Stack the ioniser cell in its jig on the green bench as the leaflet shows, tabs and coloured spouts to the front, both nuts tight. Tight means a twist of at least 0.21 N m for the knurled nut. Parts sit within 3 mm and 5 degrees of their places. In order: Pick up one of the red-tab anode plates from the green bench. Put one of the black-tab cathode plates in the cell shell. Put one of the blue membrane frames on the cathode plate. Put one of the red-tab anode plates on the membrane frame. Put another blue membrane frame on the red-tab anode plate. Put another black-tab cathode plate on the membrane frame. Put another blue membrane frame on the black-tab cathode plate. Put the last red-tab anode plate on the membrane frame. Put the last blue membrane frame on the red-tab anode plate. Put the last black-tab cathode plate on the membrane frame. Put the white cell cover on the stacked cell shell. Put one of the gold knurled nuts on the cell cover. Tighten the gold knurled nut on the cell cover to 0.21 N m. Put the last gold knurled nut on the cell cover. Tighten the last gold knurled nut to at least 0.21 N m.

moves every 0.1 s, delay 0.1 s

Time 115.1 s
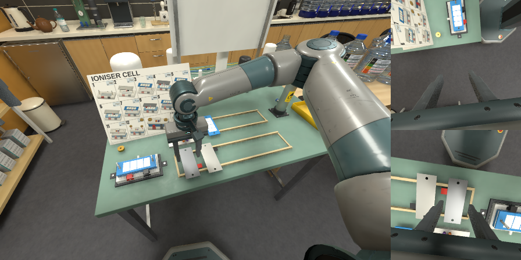C546 R488619332500600500404500472065e571536346 L382555318500600500529500404066e338516251

R503514500e500507501
R503521500
R503523501
R502520500
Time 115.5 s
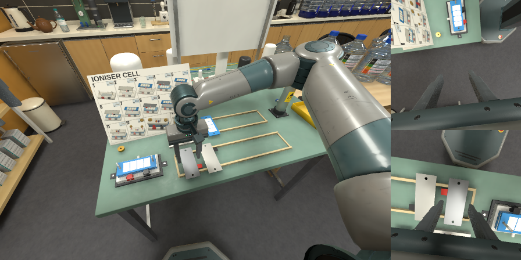C545 R489623332500600500404500472065e571538346 L382556318500600500529500404066e338516251

R501515500
R501509499
hold
hold
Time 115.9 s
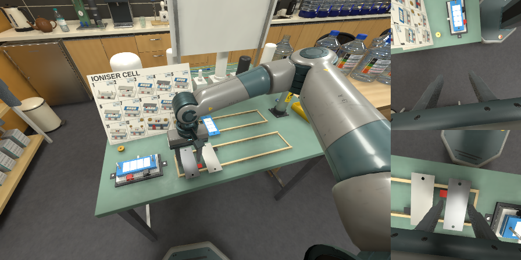C546 R489628332500600500404500472065e570541346 L382556318500600500529500404066e338516251

R501500499
hold
hold
R501499499499500500479
hold
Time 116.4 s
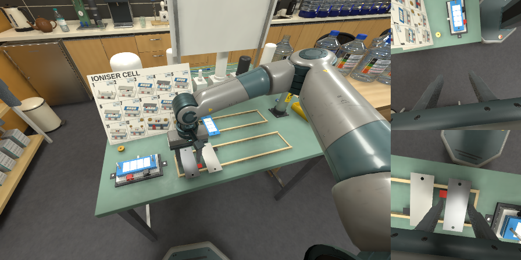C546 R489629332500600500404500472064e570541346 L382556318500600500529500404066e338516251

hold
hold
R501494499500501500500
R500485499500504500500
R498472499501512500500
